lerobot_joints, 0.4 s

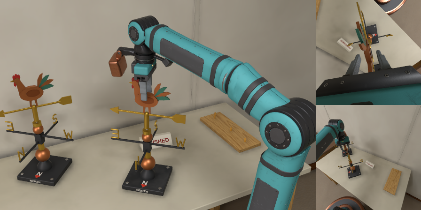R joints 0 -12 94 0 97 -33, 527 0 379, 0 -1 -100, -55 84 0, 47. Camera -389 770 992, 65 -59 -48, -67 -74 -1
{"j1.pos": -0.2, "j2.pos": -11.5, "j3.pos": 94.4, "j4.pos": -0.3, "j5.pos": 97.1, "j6.pos": -33.2, "grip.pos": 42}

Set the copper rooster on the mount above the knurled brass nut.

{"j1.pos": -0.2, "j2.pos": -8.4, "j3.pos": 80.2, "j4.pos": -0.3, "j5.pos": 108.2, "j6.pos": -33.2, "grip.pos": 75}
